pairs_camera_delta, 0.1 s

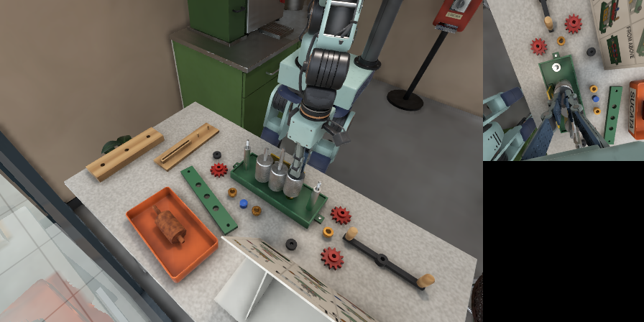R 151 18 684, -2 67 74, -63 56 -53, 11. Base. Camera 671, 2 -67 -75

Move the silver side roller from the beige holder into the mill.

position x=+0 y=+7 z=+8 grip=-11
